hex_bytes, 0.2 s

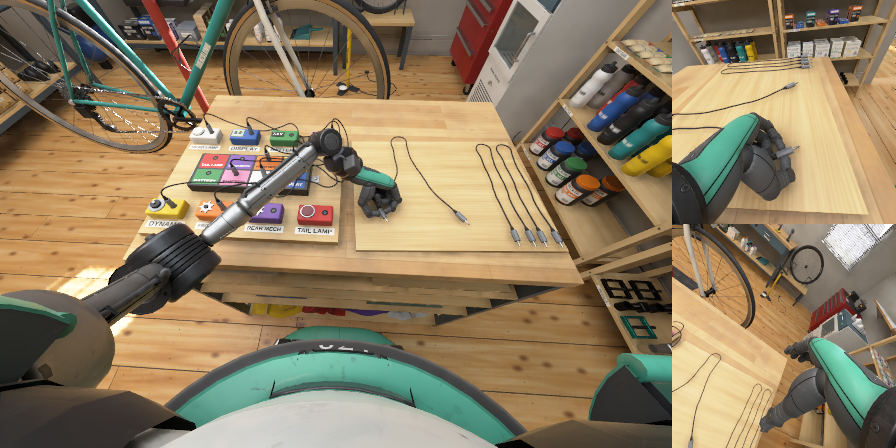R 327 41 434, 0 100 0, 5 0 100, 96, tips 15 -12 123, 21 106 124, 4 106 125, -13 107 122, -28 104 102. L 110 463 296, 16 87 -47, -94 0 -33, 1, tips 19 -35 105, 19 -57 106, 6 -43 67, -10 -41 60, -21 -40 54. Base. Head 3 53. Camera 468, -1 86 51, 100 1 0

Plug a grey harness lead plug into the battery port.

80080080080080080000080080080080080080080080080080080080080080080080D7FE7EF800800800FFF8007AD7D781384A7DB8018007E88017F57EE7FC7F37E4800800800800800
